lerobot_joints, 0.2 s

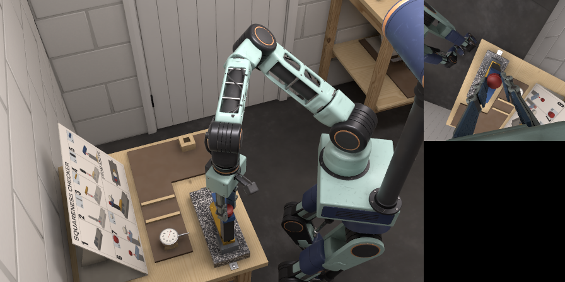R joints 21 58 102 108 -56 90 -68, 349 273 224, 0 0 -100, 36 93 0, 32. Torso joints 370. Base. Camera 242 964 1295, 13 -64 -75, -99 -16 -3
{"j1.pos": 21.0, "j2.pos": 57.8, "j3.pos": 102.0, "j4.pos": 107.6, "j5.pos": -55.7, "j6.pos": 90.3, "j7.pos": -68.4, "grip.pos": 23, "t1.pos": 370.2, "forward.pos": 0.0, "left.pos": 0.0, "turn_left.pos": 0.0}

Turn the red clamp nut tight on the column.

{"j1.pos": 22.4, "j2.pos": 52.0, "j3.pos": 98.8, "j4.pos": 108.0, "j5.pos": -52.0, "j6.pos": 85.7, "j7.pos": -44.1, "grip.pos": 0, "t1.pos": 369.0, "forward.pos": 0.0, "left.pos": 0.0, "turn_left.pos": 0.0}
